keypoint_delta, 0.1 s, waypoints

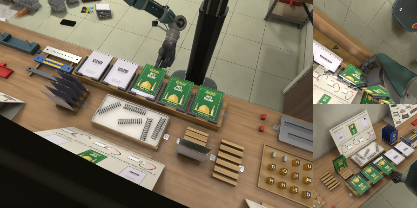R 8 754 628, -39 4 -92, -2 100 5, 11, tips 15 34 124, 23 60 125, 7 60 125, -10 39 63, -22 40 57. Base. Camera 817, 1 87 49, 100 -1 0

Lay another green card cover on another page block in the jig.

R504479512501539501504529507t500500500i500500500m500500500r500501503l501500500 B499500500
